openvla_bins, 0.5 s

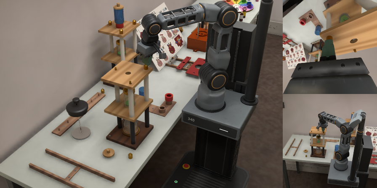R 23 -147 1588, -10 74 66, -70 42 -58, 0. Base. Camera 2006, -3 -82 -57

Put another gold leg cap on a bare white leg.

151 165 93 132 150 146 98 128 128 128
